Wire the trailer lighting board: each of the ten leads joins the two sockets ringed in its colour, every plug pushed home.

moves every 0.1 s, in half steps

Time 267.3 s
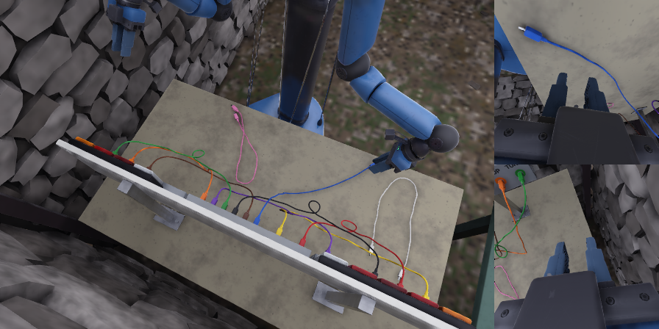C568 R396666407460574446419500559027e463681468 L589735340454589502446474420026e567681399

L561564538542466517500
L549550534539472517500
L530530525529482514500
L516514516517490507500
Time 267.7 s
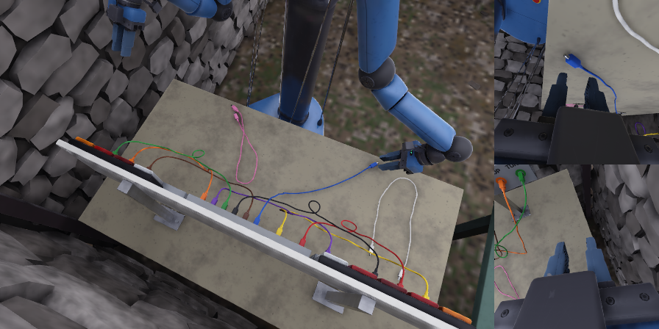C568 R396666407460574446419500559027e463681468 L601749348439578516471497404026e581677389

L507504507508494501500
L502500503
hold
hold
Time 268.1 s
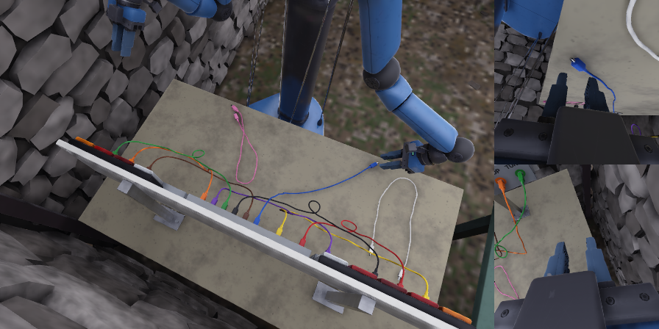C568 R396666407460574446419500559027e463681468 L602749349438576517474500404026e582676389

hold
hold
L499500498
hold
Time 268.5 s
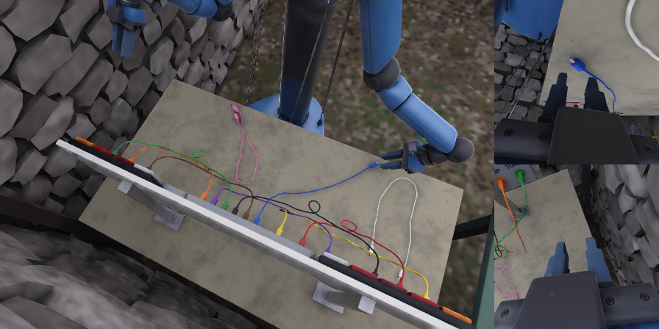C568 R396666407460574446419500559027e463681468 L602749349438577517473500404026e582676389

hold
hold
L499500498501496492500
L499498498505492482500
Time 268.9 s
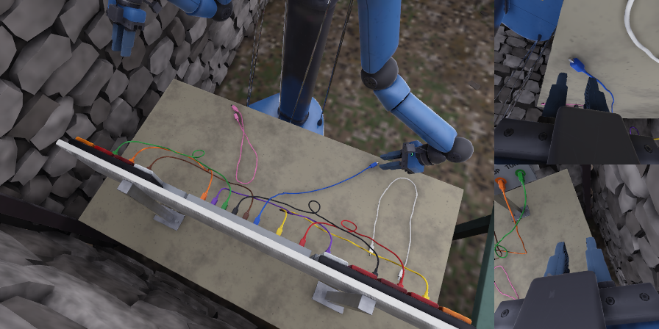C568 R396666407460574446419500559027e463681468 L602749349441579517475502403026e581677389

L498498497509484467500
L497496495510476451500
L493494497511474443500
L493492497510472441500
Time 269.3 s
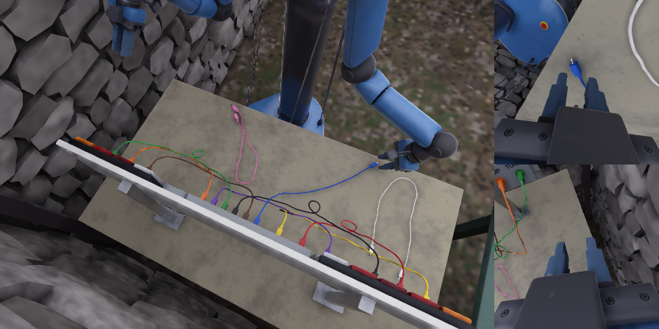C568 R396666407460574446419500559027e464681468 L601748348471594516496515401026e569681398

L493494497507470441500
L489496498506470439500
L487498499505472441500
L486502500503472442500
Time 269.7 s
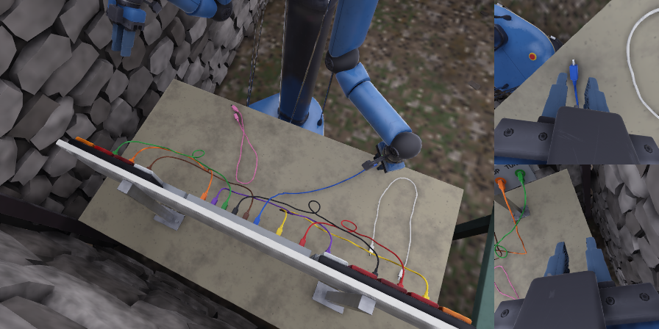C568 R396666407460574446419500559027e463681468 L599747348512598518525515404026e559682408

L484506502500472441500
L485508503498476445500
L490508502498482460500
L494506502497488475500
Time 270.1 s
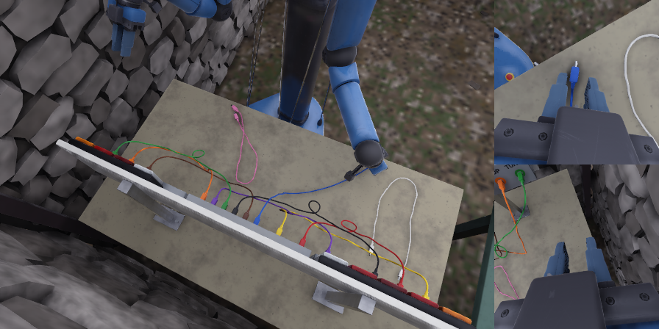C568 R396666407460574446419500559027e463681468 L596749348543588522543502410026e557682413

hold
L500500500500498497500
hold
L500500500
